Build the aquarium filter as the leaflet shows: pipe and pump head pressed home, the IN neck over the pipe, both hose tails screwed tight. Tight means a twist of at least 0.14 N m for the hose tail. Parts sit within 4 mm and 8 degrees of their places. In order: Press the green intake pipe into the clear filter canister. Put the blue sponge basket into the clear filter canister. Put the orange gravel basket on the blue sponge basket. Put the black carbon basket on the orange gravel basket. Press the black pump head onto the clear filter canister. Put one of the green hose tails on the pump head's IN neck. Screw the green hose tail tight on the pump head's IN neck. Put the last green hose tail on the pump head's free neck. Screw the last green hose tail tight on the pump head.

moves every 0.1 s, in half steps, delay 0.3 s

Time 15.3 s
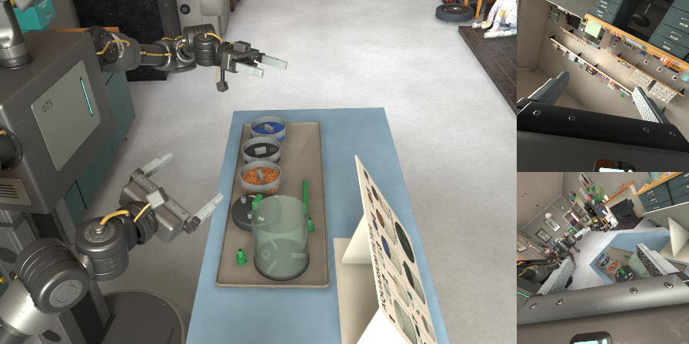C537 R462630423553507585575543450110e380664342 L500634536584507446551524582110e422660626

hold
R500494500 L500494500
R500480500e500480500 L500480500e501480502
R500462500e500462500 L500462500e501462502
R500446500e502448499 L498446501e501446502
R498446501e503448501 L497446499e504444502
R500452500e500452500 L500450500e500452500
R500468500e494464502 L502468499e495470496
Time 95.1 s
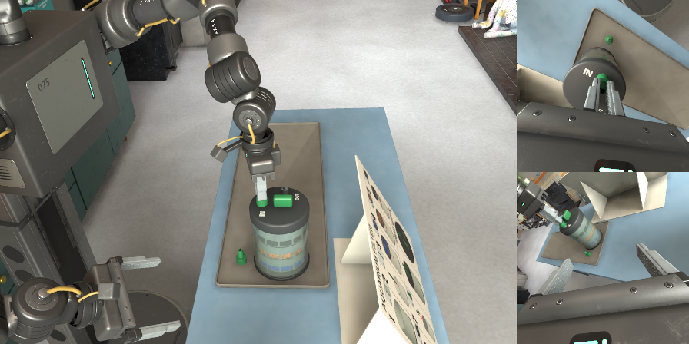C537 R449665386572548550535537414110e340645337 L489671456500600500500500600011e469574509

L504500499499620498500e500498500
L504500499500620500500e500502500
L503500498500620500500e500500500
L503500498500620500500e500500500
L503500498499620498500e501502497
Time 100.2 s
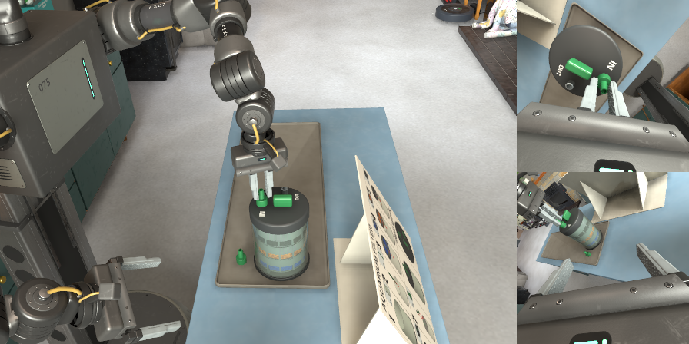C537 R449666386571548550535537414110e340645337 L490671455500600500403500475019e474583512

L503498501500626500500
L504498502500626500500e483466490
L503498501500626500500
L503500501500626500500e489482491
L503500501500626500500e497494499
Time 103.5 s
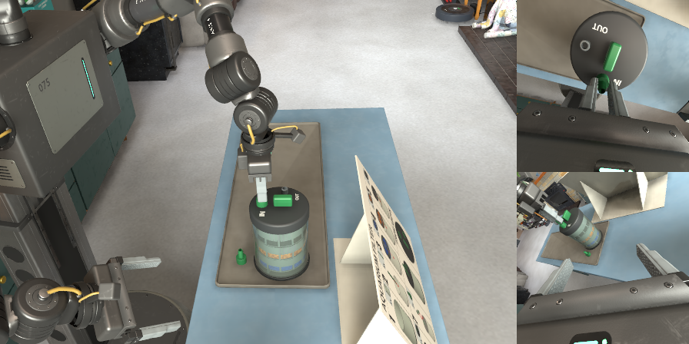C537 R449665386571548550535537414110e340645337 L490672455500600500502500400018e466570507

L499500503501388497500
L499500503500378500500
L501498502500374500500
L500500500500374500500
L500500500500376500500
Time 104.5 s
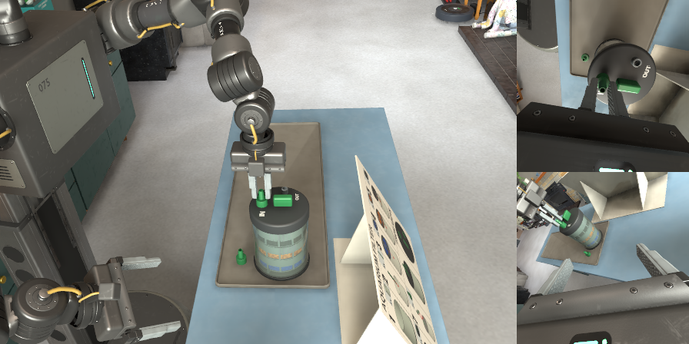C537 R449665386571548550535537414110e340645337 L489672456500600500600500509018e473582512

L498500501500374500500e499498498
L500498500500376500500e498496497
L500500500500374500500e500502500
L500500500500374500500e500500500
L501500502500374500500e499496498
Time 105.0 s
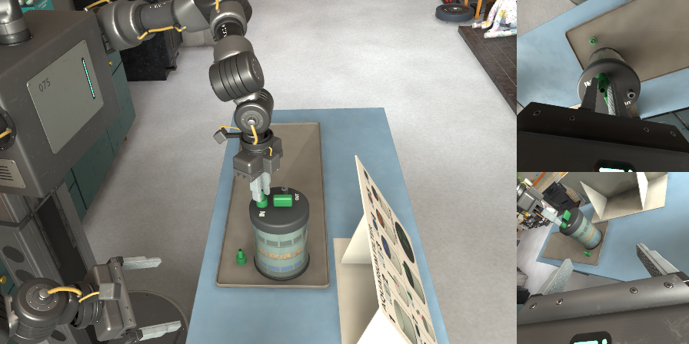C537 R449665386571548550535537414110e340645337 L489672456500600500543500590018e474583512

L500500500500374500500e500500500
L500500500500374500500e500500500
L498500501500374500500e500500500
L500500500500374500500e500502500
L500498500500372500500e499498498
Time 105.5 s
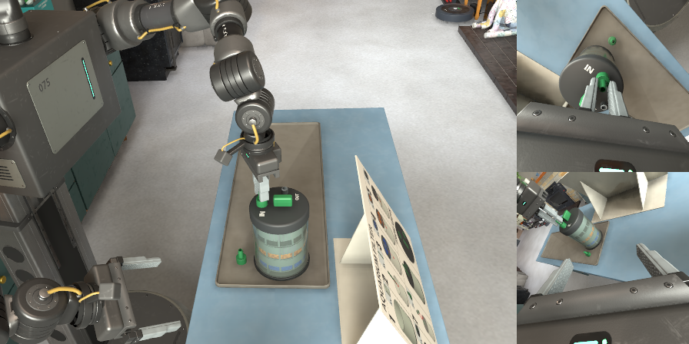C537 R449665386571548550535537414110e340645337 L489672456500600500454500589018e474583512

L500500500500376500500e500502500
L498498501500392500500e499496498
L498500501500420500481
L500500500500476500500
L500502500500532500500
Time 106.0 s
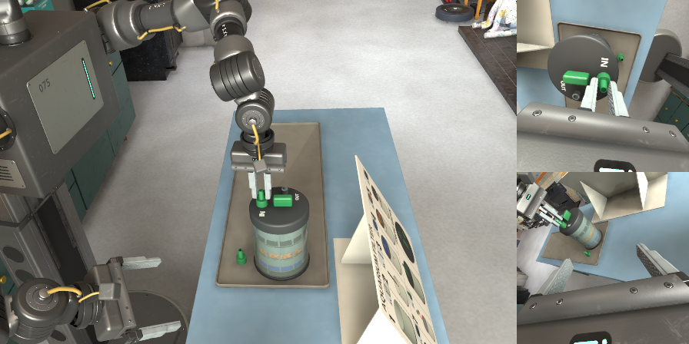C537 R449665386571548550535537414110e340645337 L489672456500600500400500497018e474583512

L501500502500584500500e490476492
L501500502500612500500
L500500500500624500500
L500500500500626500500
L500500500500626500500e482468488
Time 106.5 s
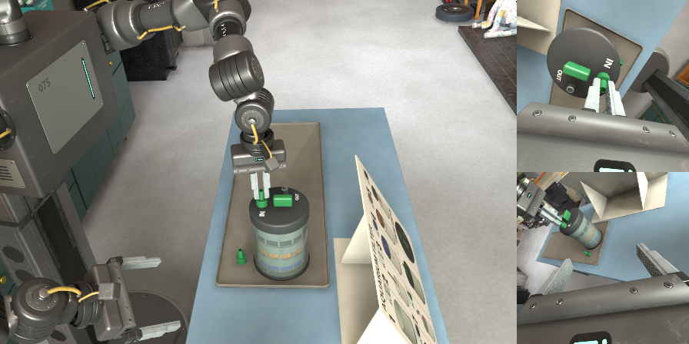C537 R449665386571548550535537414110e340645337 L489672456500600500400500507011e472580511

L501500502500626500500
L501500502500626500500e489480491
L501500502502626499500e495492496
L501500502500626500500e499498498
L501500502500626500500e499500498
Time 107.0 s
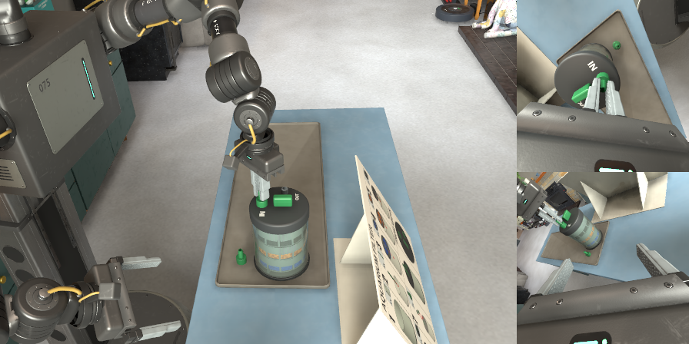C537 R449665386571548550535537414110e340645337 L489672456500600500446500584011e470574510

L501500502500626500500e501502502
L499500503500626500500e500500500
L501500502500624500500e499498498
L501500502500626500500e499498498
L501500502500628500500e502504499
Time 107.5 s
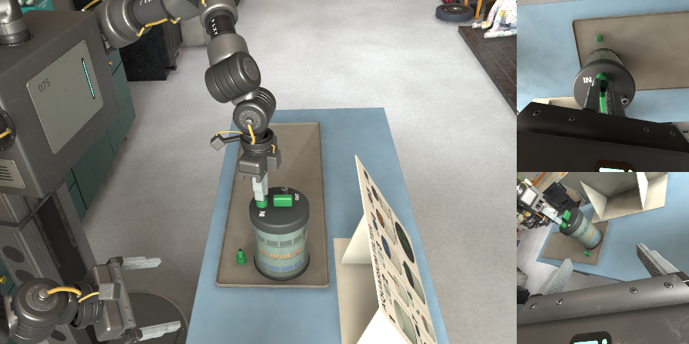C537 R449666386571548550535537414110e340645337 L489672456500600500553500585011e469574509

L501500502500626500500e499500498
L501500502500626500500e499498498
L499500503500628500500e499500496
L501500502500626500500e501500502
L501500502502628499500e499500498
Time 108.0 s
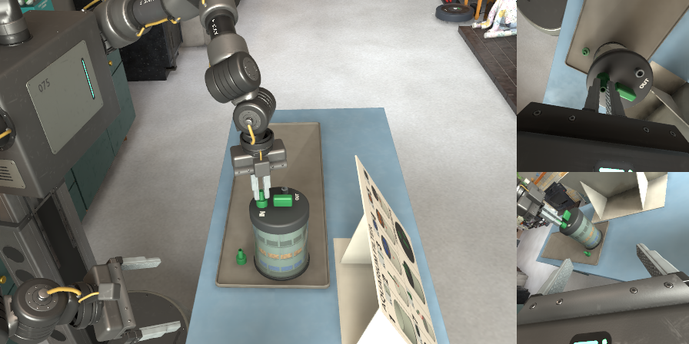C537 R449666386571548550535537414110e340645337 L489672456500600500600500498011e469573509

L501500502502626499500
L501500502502622499500
L501500502500608500500
L501500502500586500514
L501500502500552500508
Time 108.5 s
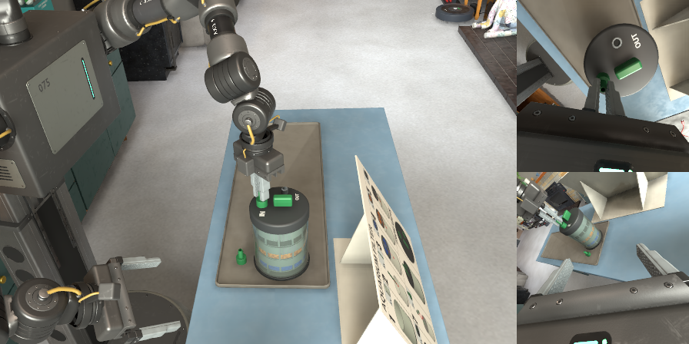C537 R449665386571548550535537414110e340645337 L489672456500600500550500413011e468572508

L501500502502522499500
hold
hold
hold
hold
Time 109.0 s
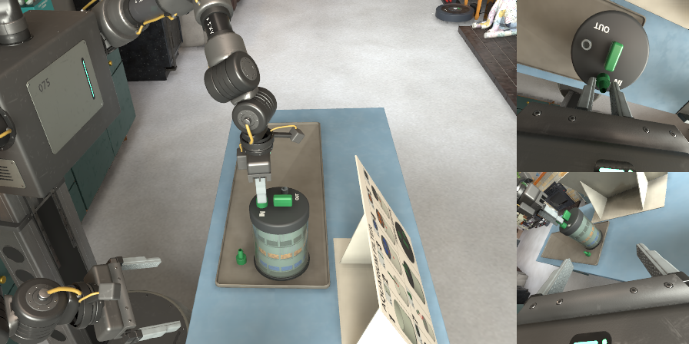C537 R449665386571548550535537414110e340645337 L489672456501600500502500400019e466569507

hold
L500500500498472501500
L500500500498442501500
L500500500500410500500
L500500500500390500500
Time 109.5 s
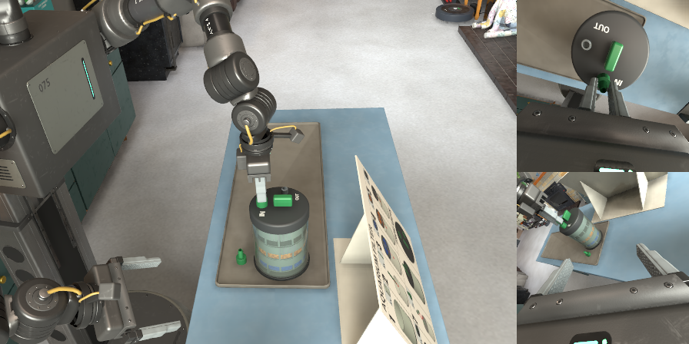C537 R449665386571548550535537414110e340645337 L489672456501600500507500400019e466569507

L500500500500380500500
L498500501500376500500
L498500501500376500500
L500500500499374498500
L500500500500374500500
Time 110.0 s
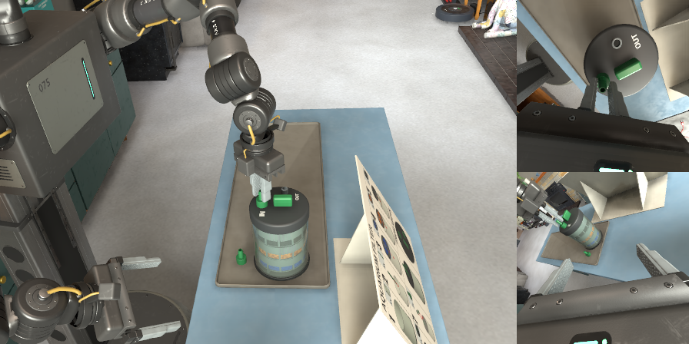C537 R449665386571548550535537414110e340645337 L489672456500600500574500433019e469574509

L501500502500374500500
L501500502500374500500
L500500500500376500500e506516501
L500500500500376500500e501504497
L498500501500374500500e498496497
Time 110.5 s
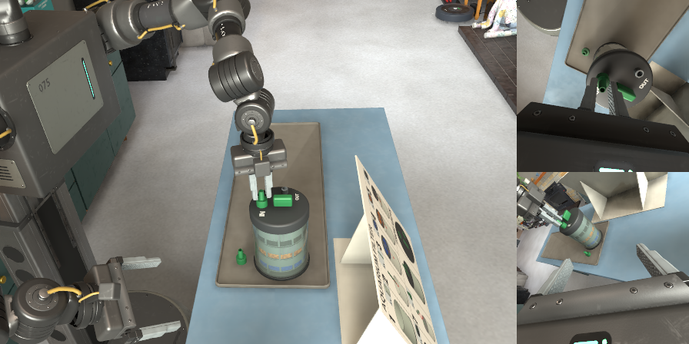C537 R449665386571548550535537414110e340645337 L489672456500600500592500538019e474583512

L497500499500374500500e499498498
L500500500500374500500e500500500
L500500500500374500500e499498498
L501500502502374499500
L498498501502374499500e500500500
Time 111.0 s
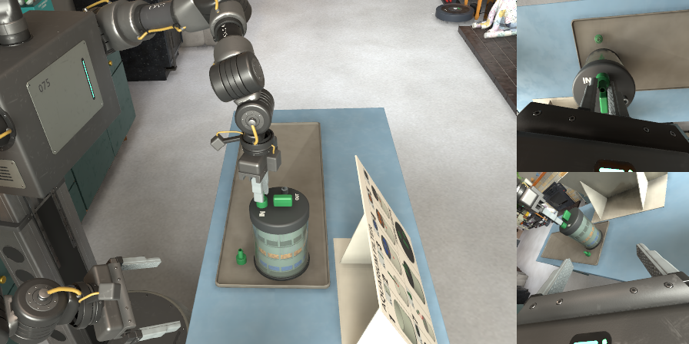C537 R449665386571548550535537414110e340645337 L489672456500600500516500599019e474583512

L498500501500374500500e500498500
L500500500499376498500e499496498
L500500500500374500500e499500498
L500498500500374500500e500502500
L500500500500378500500e499498498
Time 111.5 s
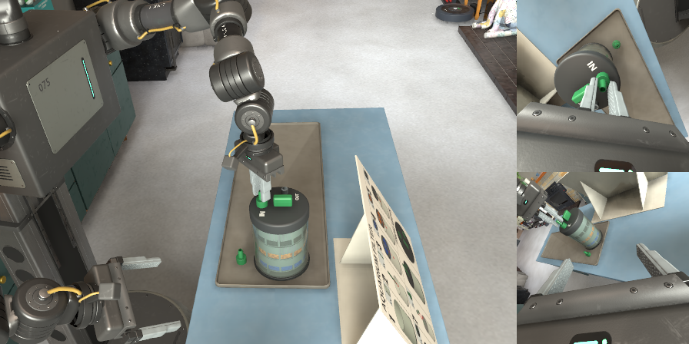C537 R449666386571548550535537414110e340645337 L489672456500600500424500565019e474583512

L500500500500392500500
L500500500500418500481e497494499
L498500501500476500500
L499500503500534500500
L501500502500584500500e491474497
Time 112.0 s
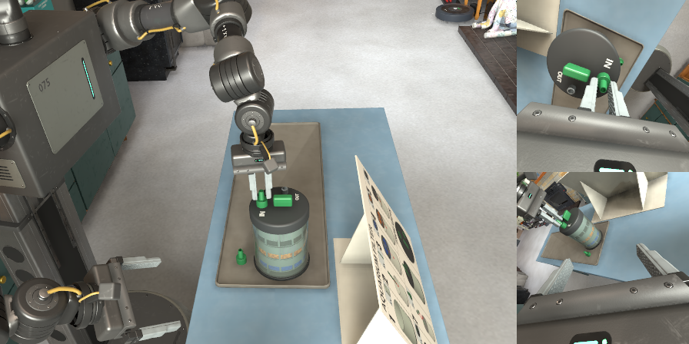C537 R449665386571548550535537414110e340645337 L489672456500600500402500480017e474584512

L501500502500612500500
L501500502500626500500
L501500502500628500500
L501500502500626500500e482468488
L501500502500626500500e487478492
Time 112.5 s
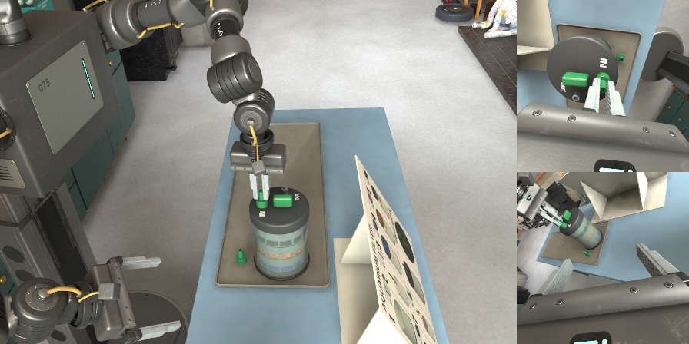C537 R449665386572548550535537414110e340645337 L489672456500600500408500540011e471578511

L501500502500624500500e494490495
L501500502500624500500e499498498
L501500502500626500500e499498498
L501500502500626500500e499500498
L501500502502626499500e500500500
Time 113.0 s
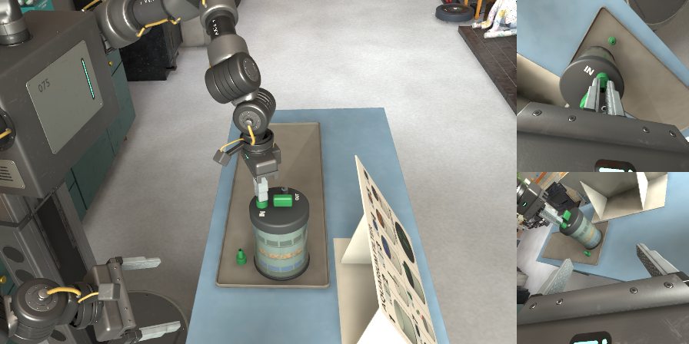C537 R449665386571548550535537414110e340645337 L489672456500600500486500599011e469574509

L501500502502626499500e500500500
L501500502500626500500e499498498
L501498502500626500500e499498498
L501498502500626500500e499500498
L501498502502626499500e500502500
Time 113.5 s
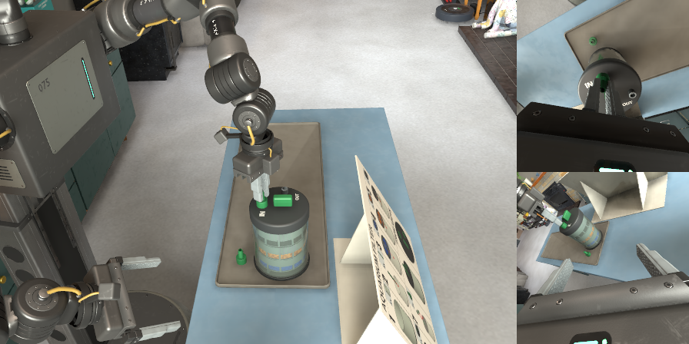C537 R449665386571548550535537414110e340645337 L489672456500600500571500571011e469574509

L501498502500626500500e502504499
L501498502500626500500e498496497
L500500500500626500500e499498498
L500500500500630500500e499500498
L500500500500628500500e498498497
